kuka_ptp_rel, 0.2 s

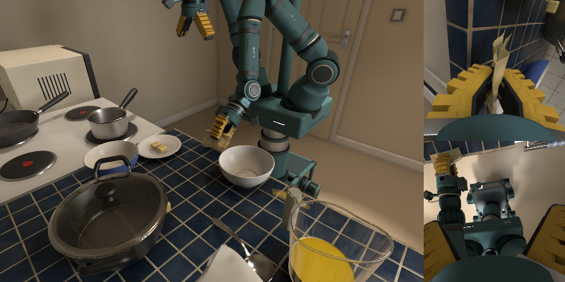R joints -20 12 7 97 -19 81 32, 455 -92 334, 0 0 -100, 0 -100 0, 87. L joints -65 57 -50 138 8 -38 116, 512 55 46, 80 -1 -60, 60 0 80, 0. Torso joints 117. Camera 1022 540 456, -61 -61 -51, -70 72 -2

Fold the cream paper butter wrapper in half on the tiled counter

; hold
